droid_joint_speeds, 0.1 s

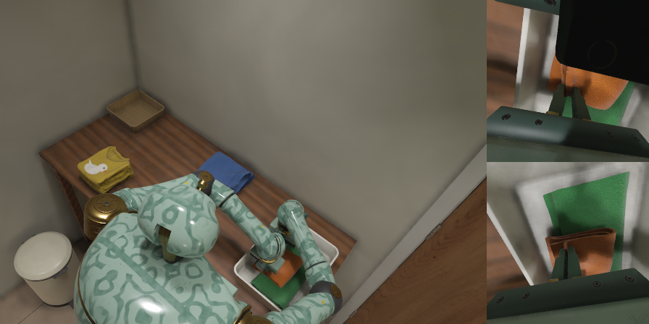R joints 67 18 -72 81 101 -119 -82, 503 -98 60, -5 -7 -100, 0 -100 7, 4. L joints 83 -6 -106 82 95 -92 123, 411 -91 47, 16 3 -99, 0 -100 -3, 16. Torso joints 321. Base. Camera -161 -282 1249, 57 34 -75, 61 -78 10

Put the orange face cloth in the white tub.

[0.01, -0.02, -0.01, -0.01, 0.00, -0.01, 0.01, 0.96, 0.01, -0.23, -0.05, -0.30, 0.21, -0.20, 0.02, 0.89, 0.000, 0.000, 0.000, 0.00]
